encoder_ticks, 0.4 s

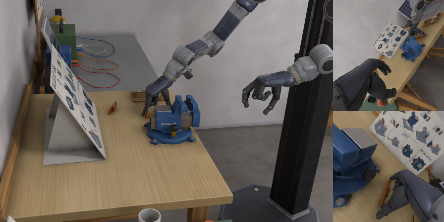R joints 32 36 -66 75 8 -62 43, 583 -154 24, -1 0 -100, 99 -13 -1, 70, tips 15 -13 123, 15 102 125, 6 44 74, -10 40 66, -22 39 60. L joints 91 64 -97 111 78 -39 -30, 471 261 190, 33 -7 -94, -71 63 -30, 48, tips 15 -16 124, 23 -79 125, 6 -78 125, -10 -41 66, -22 -39 59. Torso joints 680. Base. Camera 1317 1082 692, -48 -77 -42, -85 52 4
2411,2454,1297,2898,2141,1339,2539,70,15,-13,123,15,102,125,6,44,74,-10,40,66,-22,39,60,3085,2776,942,3309,2936,1602,1711,48,15,-16,124,23,-79,125,6,-78,125,-10,-41,66,-22,-39,59,680,0,0,2048

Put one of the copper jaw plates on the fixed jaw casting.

2410,2453,1297,2898,2140,1339,2540,68,15,-7,125,15,103,125,6,44,74,-10,40,66,-21,39,60,3085,2776,942,3309,2936,1602,1710,48,15,-15,124,24,-79,125,6,-79,125,-10,-41,66,-22,-39,59,680,0,0,2048
